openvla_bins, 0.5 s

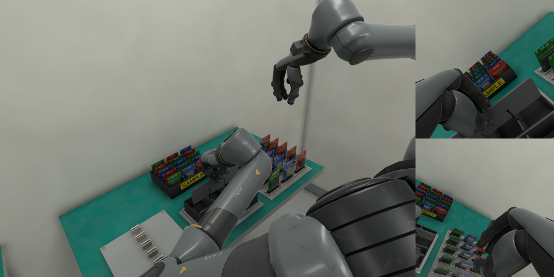R 207 -109 683, 9 85 51, -42 -44 79, 17, tips 17 30 124, 25 64 125, 6 64 124, -13 40 67. L 29 120 807, 1 81 58, 61 46 -65, 0, tips 16 -40 123, 24 -54 124, 6 -53 124, -14 -42 56. Camera 643, -9 -85 -52

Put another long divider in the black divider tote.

128 128 128 128 128 128 47 128 128 128 128 128 128 128 128 128 128 128 128 130 144 138 124 125 133 0 128 128 128 128 128 128 128 128 128 128 127 128
